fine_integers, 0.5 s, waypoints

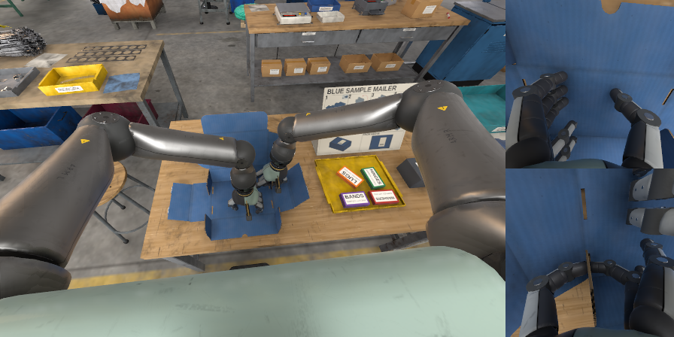R 488 -119 806, 1 10 -99, 0 99 10, 0, tips 0 -11 128, 23 80 144, 0 5 129, -23 80 144. L 405 -12 801, 0 -1 -100, 1 100 -1, 66, tips 0 41 145, 23 -41 147, 0 -42 147, -23 -42 147. Base. Head -6 56. Camera 124 -7 1486, 56 -6 -83, -10 -99 0
48787,-11926,80604,-12,31262,1589,0,0,-1053,12812,2303,8046,14381,0,498,12922,-2303,8046,14380,40463,-1160,80079,177,31401,-169,6565,0,4118,14538,2303,-4147,14731,0,-4217,14735,-2303,-4155,14736,0,0,0,-1046,9763

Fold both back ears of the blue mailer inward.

47660,-11996,79026,-15,31361,1624,32,0,262,11896,2303,7757,14467,0,-1639,11313,-2303,7757,14466,40477,-1083,79120,130,31400,133,6384,0,3789,14574,2303,-4573,14802,0,-4254,14798,-2303,-4583,14812,-5,14,-1,-1029,9763
